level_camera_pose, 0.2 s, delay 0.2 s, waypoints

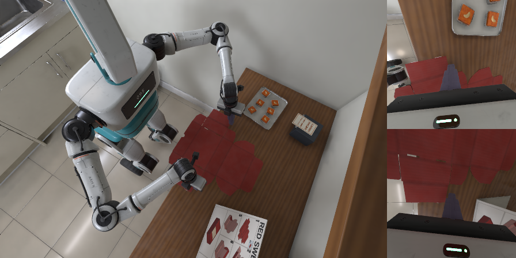R 56 970 114, 23 96 -13, 83 -26 -49, 0. L 251 975 459, 23 96 -14, 83 -27 -49, 0. Base. Camera 1785, 4 92 39, 100 -4 0
R514742278523596487583474451000 L563744365523596486583473451000 B500500500

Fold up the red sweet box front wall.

R515736278516595528577506436038 L540740358522596486582474449000
